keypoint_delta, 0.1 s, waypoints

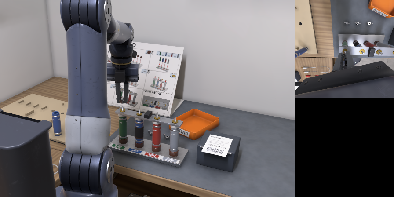R -81 471 1053, 0 100 0, 100 0 -10, 12. Camera 652, 0 41 91, 100 -1 0

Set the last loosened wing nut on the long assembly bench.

R498491526512501499488501501
